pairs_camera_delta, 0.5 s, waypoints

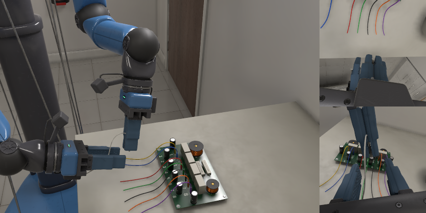R -97 115 736, 93 6 37, 35 20 -91, 44. L -67 86 739, -12 98 18, 35 21 -91, 5. Camera 1502, 0 -81 -59

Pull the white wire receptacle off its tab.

R: position x=+17 y=+1 z=+7 rotation rx=+0.0 ry=+0.0 rz=+0.1 | L: position x=-4 y=+2 z=-2 rotation rx=-0.8 ry=-0.5 rz=+0.2 grip=-5
